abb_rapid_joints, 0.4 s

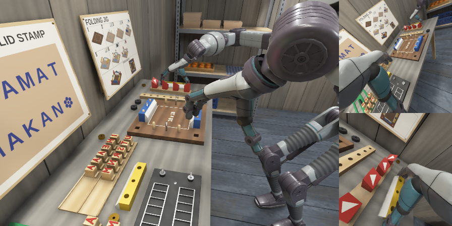R joints 98 82 -68 122 50 -70 67, 675 -454 20, 1 0 -100, 93 -36 1, 119, tips 23 -27 144, 30 140 147, 6 138 150. L joints 146 70 -99 102 117 -67 -31, 711 338 212, 0 0 -100, -50 87 0, 119, tips 21 35 140, 30 -151 139, 6 -151 141. Torso joints 291. Camera 893 695 479, -14 -86 -50, -99 15 1
T_ROB_R: MoveAbsJ [98.5,82.2,-68.4,121.6,49.9,-69.7,67.1], vmax, fine, tool0;
T_ROB_R: g_MoveTo 119.0;
T_ROB_R: Set_thumb [23.4,-27.4,144.4];
T_ROB_R: Set_index [29.9,140.1,147.4];
T_ROB_R: Set_middle [5.7,138.5,150.3];
T_ROB_L: MoveAbsJ [146.1,69.9,-98.9,101.5,117.1,-66.5,-30.6], vmax, fine, tool0;
T_ROB_L: g_MoveTo 119.0;
T_ROB_L: Set_thumb [21.3,35.1,139.5];
T_ROB_L: Set_index [29.9,-150.5,139.4];
T_ROB_L: Set_middle [6.2,-151.0,140.8];
Set_torso [290.6];

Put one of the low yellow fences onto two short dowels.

T_ROB_R: MoveAbsJ [98.9,82.2,-67.9,121.7,50.6,-70.4,66.7], vmax, fine, tool0;
T_ROB_R: Set_thumb [19.6,-19.5,146.9];
T_ROB_R: Set_index [30.0,124.9,153.1];
T_ROB_R: Set_middle [5.7,125.5,153.3];
T_ROB_L: Set_thumb [21.3,35.0,139.5];
T_ROB_L: Set_index [29.8,-150.5,139.4];
